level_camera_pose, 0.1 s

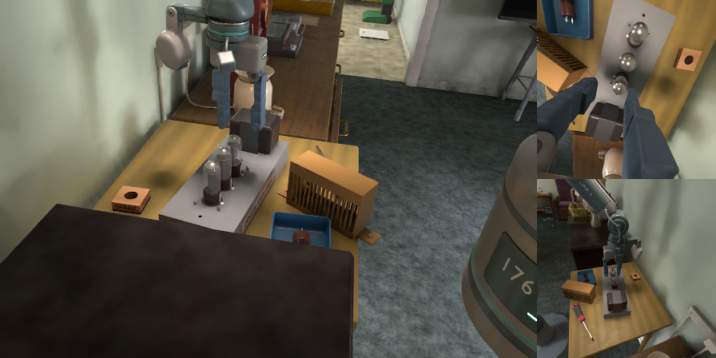R -48 361 710, 0 100 0, -96 0 26, 45. Base. Camera 519, 4 56 83, 100 -7 0
R488590428500600500404500526045 B500500500

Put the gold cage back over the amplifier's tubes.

R495588424501600499401501510075
